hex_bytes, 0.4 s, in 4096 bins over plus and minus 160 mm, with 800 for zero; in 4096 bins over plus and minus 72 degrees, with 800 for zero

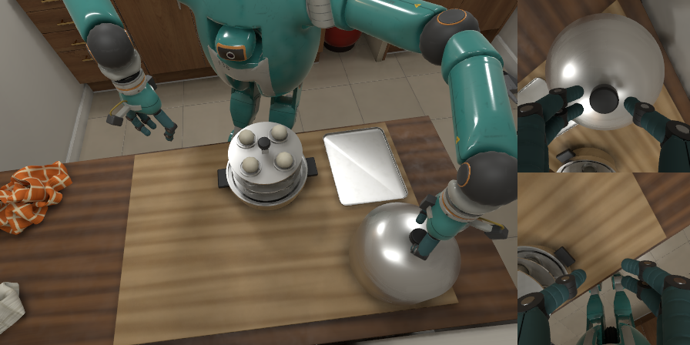R -276 559 444, -1 100 0, -89 -1 46, 41, tips 0 -29 145, 12 28 146, -12 28 147. L 281 606 195, 1 100 1, -53 1 -85, 47, tips 0 33 146, 12 -31 147, -12 -32 146. Base. Camera 805, -6 86 50, 100 7 0

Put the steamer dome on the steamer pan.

800800800800800800ADD8008008008008008008008008007FE8038587F77F9800A03800800800800800800800800800800800800
